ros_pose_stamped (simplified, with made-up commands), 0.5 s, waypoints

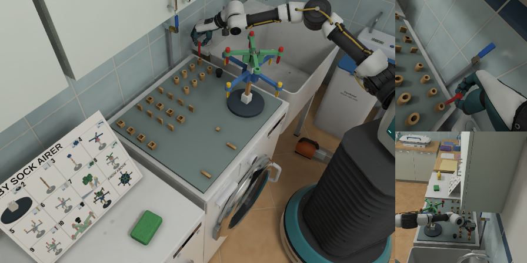R 499 -772 984, 14 -19 -97, 85 -48 21, 9, tips 15 34 124, 24 57 126, 6 59 125, -10 43 56, -22 41 51. Base. Camera 949 366 1901, -22 -57 -79, -93 36 0
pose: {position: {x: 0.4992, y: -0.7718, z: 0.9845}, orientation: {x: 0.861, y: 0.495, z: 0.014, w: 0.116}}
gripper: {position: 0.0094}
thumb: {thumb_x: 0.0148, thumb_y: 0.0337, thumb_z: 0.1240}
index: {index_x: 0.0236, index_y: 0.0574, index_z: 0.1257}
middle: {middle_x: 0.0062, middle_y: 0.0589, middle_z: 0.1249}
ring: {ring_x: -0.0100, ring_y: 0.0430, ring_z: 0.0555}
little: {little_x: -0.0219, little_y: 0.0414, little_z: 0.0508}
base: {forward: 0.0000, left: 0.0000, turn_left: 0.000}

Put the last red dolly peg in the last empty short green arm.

pose: {position: {x: 0.5308, y: -0.6627, z: 1.0682}, orientation: {x: 0.775, y: 0.613, z: 0.120, w: 0.095}}
gripper: {position: 0.0000}
thumb: {thumb_x: 0.0160, thumb_y: 0.0442, thumb_z: 0.1204}
index: {index_x: 0.0222, index_y: 0.0509, index_z: 0.1236}
middle: {middle_x: 0.0064, middle_y: 0.0547, middle_z: 0.1232}
ring: {ring_x: -0.0101, ring_y: 0.0435, ring_z: 0.0553}
little: {little_x: -0.0211, little_y: 0.0406, little_z: 0.0512}
base: {forward: -0.0001, left: 0.0001, turn_left: 0.000}
